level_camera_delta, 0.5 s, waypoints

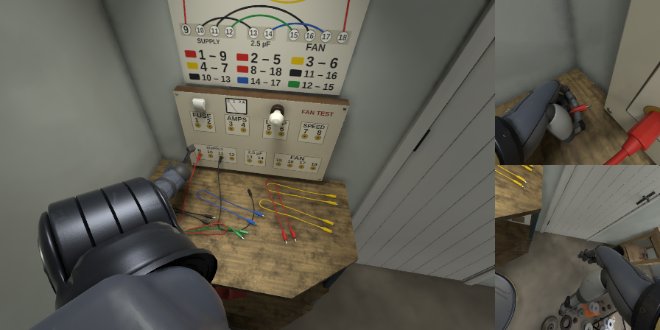R 361 569 -24, -7 99 -13, 68 14 72, 96, tips 15 -12 123, 21 106 124, 4 106 125, -13 107 122, -28 104 102. L -285 731 651, 19 88 43, 91 0 -41, 1, tips 18 -35 105, 19 -57 107, 7 -44 70, -9 -40 62, -21 -39 56. Base. Head 49 46. Camera 729, 0 72 70, 100 0 0

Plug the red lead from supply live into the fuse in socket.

R500500500t500500500r500500500 L511401466502490507499t501495498i501505498m500500494r500499495l500499496 B500500500 E499500
